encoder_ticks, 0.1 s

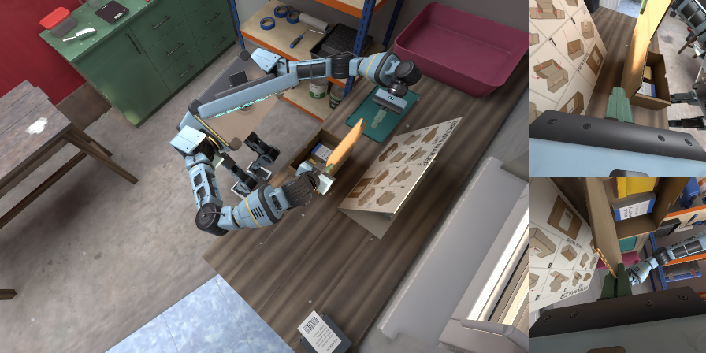R joints 143 37 -76 84 131 -65 145, 590 -62 1031, 7 84 -54, -100 9 0, 2. L joints 131 37 -59 59 128 -94 -57, 640 199 990, -5 -84 -55, -100 5 2, 0. Torso joints 204. Base. Camera 722 -455 1841, -33 27 -91, 80 58 -12
3675,2475,1187,3006,3544,1305,3695,2,3539,2472,1375,2724,3504,981,1395,0,204,0,0,2048

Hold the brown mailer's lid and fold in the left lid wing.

3676,2475,1188,3007,3544,1305,3695,0,3532,2463,1385,2730,3509,987,1383,0,204,0,0,2048
